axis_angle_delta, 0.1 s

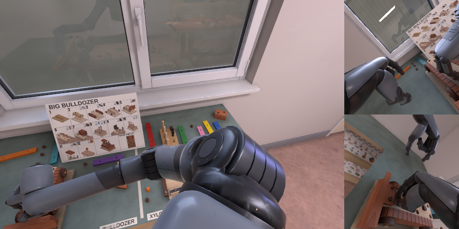R 634 19 94, 8 0 -100, 85 52 7, 9, tips 17 35 124, 25 60 125, 6 60 125, -14 43 57. L 742 123 176, 24 -24 -94, -68 65 -34, 35, tips 17 -11 123, 27 -81 125, 6 -44 75, -13 -41 67. Base. Head -58 42. Camera 95 -71 727, 39 -63 -67, -85 -53 0

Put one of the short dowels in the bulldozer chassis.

right position: 0.0 0.0 0.0; gripper: 1.9; thumb: 0.0 -0.7 0.0; index: 0.0 0.3 0.0; middle: 0.0 0.3 0.0; ring: 0.0 -0.3 0.7
left position: 0.0 0.0 0.0; gripper: 3.5; thumb: 0.0 0.1 0.0; index: 0.0 0.0 0.0; middle: 0.0 0.0 0.0; ring: 0.0 0.0 0.0
base: 0.0 0.0 0.0
